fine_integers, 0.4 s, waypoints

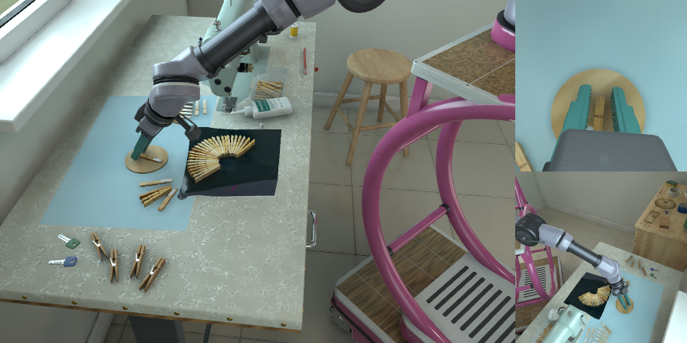R 679 663 21, 45 25 -86, 49 -87 0, 20. Camera -143 963 687, 59 -47 -66, -62 -78 0
67922,66309,2073,-28064,-7343,-7828,2021

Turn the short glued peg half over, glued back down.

63031,63563,1952,-26306,-6868,-11171,2021
